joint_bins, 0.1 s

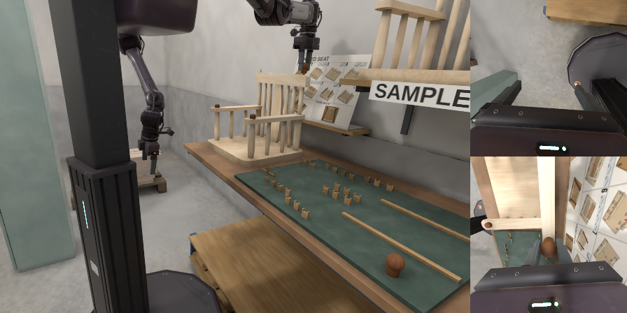R joints 68 -6 1 32 -18 -100 -52, 712 -141 1169, 0 0 -100, 96 -26 0, 30. L joints 44 43 -124 93 -33 -45 119, 187 270 758, -1 23 -97, -29 -93 -21, 110. Torso joints 925. Base. Camera -383 -686 1162, 73 61 -32, 65 -76 3

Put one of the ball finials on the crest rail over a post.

128 128 128 128 128 129 128 1 128 128 128 128 128 128 128 255 128 128 128 128
